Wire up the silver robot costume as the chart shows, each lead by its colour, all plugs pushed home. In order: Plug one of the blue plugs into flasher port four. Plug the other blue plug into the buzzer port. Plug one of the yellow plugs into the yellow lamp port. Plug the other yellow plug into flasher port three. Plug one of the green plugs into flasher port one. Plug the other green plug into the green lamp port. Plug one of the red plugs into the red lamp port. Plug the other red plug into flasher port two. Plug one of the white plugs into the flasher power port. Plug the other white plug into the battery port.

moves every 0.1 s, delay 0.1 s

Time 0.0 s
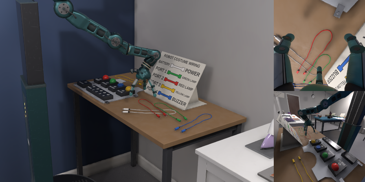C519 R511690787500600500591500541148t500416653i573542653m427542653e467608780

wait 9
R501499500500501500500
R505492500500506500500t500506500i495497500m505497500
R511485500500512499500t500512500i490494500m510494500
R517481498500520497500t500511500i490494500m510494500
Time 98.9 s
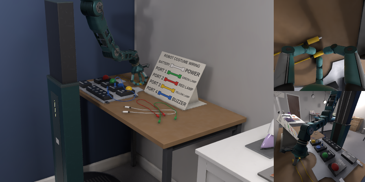C519 R508708877525595483491485402024t500480636i518510636m483510636e459632815

hold
hold
Rt500505501i496498500m504498501
Rt500505500
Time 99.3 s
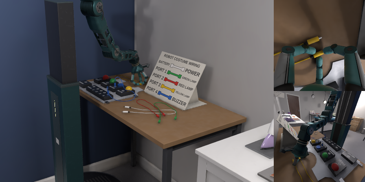C519 R508708877525595483491485402024t500480636i518510636m483510636e459632815

Ri496498500m504498500
Rt500504500i496497500m504497500
Rt500504500i499500500m499500500
Rt500500499i498499498m502499498
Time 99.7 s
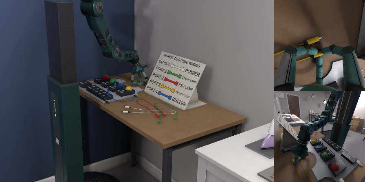C519 R508708877526595483491485402014t500486637i514508637m486508637e459632815

Rt500501497i495497496m505497496
Rt500500498
Ri496498498m504498498
Rm504498498
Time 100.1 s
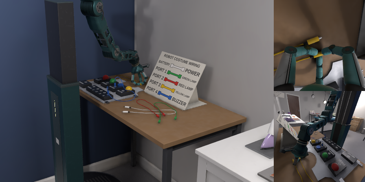C519 R508708877525595483491485402014t500486635i514508636m487508636e459632815

hold
hold
R497487499t500501499i496498497m505497497
R492473497500499500500i495498497
R481459494499495502500
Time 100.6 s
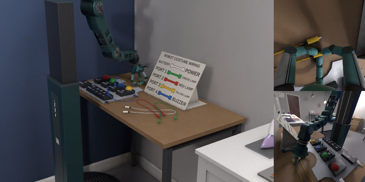C519 R508706877525595483491484402013t500486635i513508636m487508636e459633814

R469452489498490506500
R458455485497483510500i497499498
R451464483496477512500
R448475482496473514500
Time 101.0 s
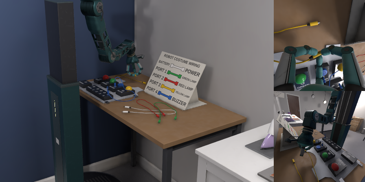C519 R496688873521597485506483402012t500485635i512507635m487507636e453638807

R449484482497472515500
R449492483498471515500i498499499
R449497483499471514500
R449503482501471514500
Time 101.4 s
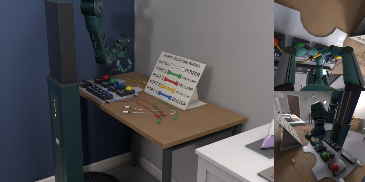C519 R471681865506599488552486416012t500485635i512507635m487507636e448641800

R448509482502471514500
R448517483502472513500m504497497
R451523484503475512500m504497497
R461526487502482509500m504497497
